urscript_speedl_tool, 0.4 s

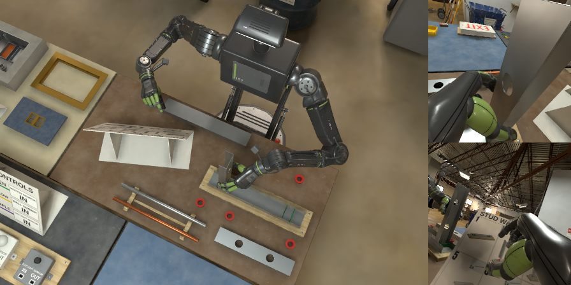R -227 1510 759, 41 58 -70, -2 -76 -64, 35, tips 15 12 125, 15 81 126, 6 44 74, -10 40 66, -22 39 59. L 48 1518 464, -68 65 34, 44 -1 90, 83, tips 15 2 124, 24 -95 125, 6 -96 126, -10 -40 64, -22 -39 56. Base. Camera 1710, 0 93 37, 100 0 0

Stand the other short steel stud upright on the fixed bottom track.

speedl(in_tool([0.000, 0.000, 0.000, 0.00, 0.00, 0.00]), a=5) # right
rq_move(162) # right
set_thumb([0.000, 0.000, 0.000]) # right
set_index([0.000, 0.000, 0.000]) # right
set_middle([0.000, 0.000, 0.000]) # right
set_ring([0.000, 0.000, 0.000]) # right
set_little([0.000, 0.000, 0.000]) # right
speedl(in_tool([-0.006, 0.001, -0.009, 0.00, 0.00, 0.00]), a=5) # left
rq_move(38) # left
set_thumb([0.000, -0.003, 0.000]) # left
set_index([0.000, 0.000, 0.000]) # left
set_middle([0.000, 0.000, 0.000]) # left
set_ring([0.000, 0.000, 0.003]) # left
set_little([-0.001, 0.002, 0.003]) # left
set_base([0.000, 0.000, 0.000])
